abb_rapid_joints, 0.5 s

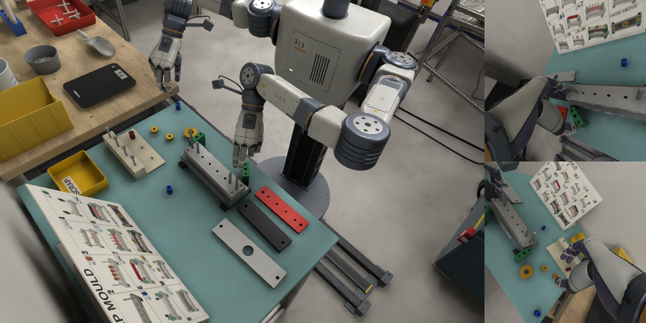R joints 78 88 -57 134 84 -74 33, 419 -306 1063, 1 0 -100, 97 26 0, 40, tips 15 19 124, 24 74 126, 6 75 125, -10 40 66, -21 39 59. L joints 97 10 -94 115 66 -109 131, 449 -13 982, 2 -2 -100, -87 -49 -1, 68, tips 15 -5 124, 24 -88 126, 7 -88 125, -10 -40 66, -21 -39 59. Torso joints 663. Base. Camera 932 324 1709, -50 -34 -79, -61 79 5
T_ROB_R: MoveAbsJ [78.5,87.5,-57.2,134.1,84.4,-74.1,33.3], vmax, fine, tool0;
T_ROB_R: g_MoveTo 40.2;
T_ROB_R: Set_thumb [14.8,19.3,124.4];
T_ROB_R: Set_index [24.0,74.4,125.8];
T_ROB_R: Set_middle [6.1,74.6,125.4];
T_ROB_R: Set_ring [-9.6,40.3,66.0];
T_ROB_R: Set_little [-21.4,38.6,59.1];
T_ROB_L: MoveAbsJ [97.0,10.4,-93.7,115.0,66.4,-109.4,130.7], vmax, fine, tool0;
T_ROB_L: g_MoveTo 67.7;
T_ROB_L: Set_thumb [15.3,-5.4,124.4];
T_ROB_L: Set_index [23.7,-88.2,125.7];
T_ROB_L: Set_middle [6.8,-88.1,125.2];
T_ROB_L: Set_ring [-9.8,-40.3,65.8];
T_ROB_L: Set_little [-21.1,-39.4,59.4];
Set_torso [662.5];
Set_base [0.0,0.0,0.0];

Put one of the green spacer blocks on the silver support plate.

T_ROB_R: MoveAbsJ [78.6,87.4,-57.0,134.0,84.6,-74.4,33.3], vmax, fine, tool0;
T_ROB_R: Set_thumb [14.6,19.3,124.2];
T_ROB_R: Set_middle [6.1,75.3,125.4];
T_ROB_R: Set_ring [-9.7,40.2,66.0];
T_ROB_R: Set_little [-20.5,38.6,58.9];
T_ROB_L: MoveAbsJ [101.9,7.0,-105.8,113.9,74.0,-103.2,145.3], vmax, fine, tool0;
T_ROB_L: g_MoveTo 67.5;
T_ROB_L: Set_thumb [15.4,-5.5,124.4];
T_ROB_L: Set_index [23.7,-88.0,125.7];
T_ROB_L: Set_middle [6.8,-87.9,125.2];
T_ROB_L: Set_ring [-9.8,-40.4,65.3];
T_ROB_L: Set_little [-20.8,-39.5,59.5];
Set_torso [661.2];
Set_base [0.0,0.2,0.0];
